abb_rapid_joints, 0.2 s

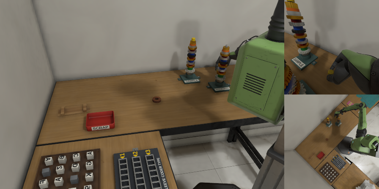R joints -44 98 89 13 129, 460 -464 55, 12 46 -88, 96 -27 0, 7, tips 15 32 124, 15 63 125, 6 45 64, -10 42 57. Torso joints 617. Base. Camera -159 684 704, 63 -53 -56, -66 -75 -2
MoveAbsJ [-44.2,98.3,89.3,12.9,128.6], vmax, fine, tool0;
g_MoveTo 6.8;
Set_thumb [15.4,32.2,124.1];
Set_index [15.1,63.4,125.2];
Set_middle [6.3,44.7,63.7];
Set_ring [-9.9,42.3,56.7];
Set_torso [616.9];
Set_base [0.0,0.0,0.0];

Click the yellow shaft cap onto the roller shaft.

MoveAbsJ [-44.2,97.9,89.8,11.8,128.2], vmax, fine, tool0;
g_MoveTo 0.0;
Set_thumb [15.7,39.5,122.2];
Set_index [16.0,56.2,123.3];
Set_middle [6.3,44.7,63.5];
Set_ring [-9.8,41.5,57.2];
Set_torso [644.9];
Set_base [-0.3,0.0,0.0];
